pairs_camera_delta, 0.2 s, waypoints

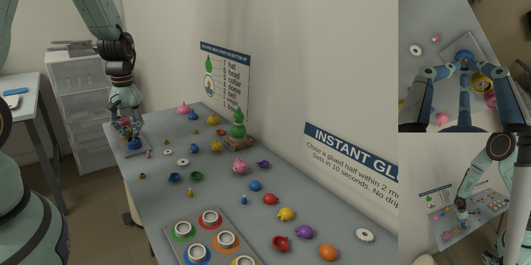R -207 -5 812, 4 88 47, -79 -26 56, 17, tips 0 -17 147, 14 8 147, -14 8 146. Base. Camera 1239, -4 -88 -47

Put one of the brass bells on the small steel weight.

position x=-1 y=-12 z=-7 rotation rx=+0.1 ry=+0.3 rz=+0.5 grip=+1 thumb thumb_x=+0 thumb_y=-1 thumb_z=+0 index index_x=+1 index_y=+0 index_z=+0 middle middle_x=+0 middle_y=+0 middle_z=+0 | base forward=+0 left=+0 turn_left=+0.0
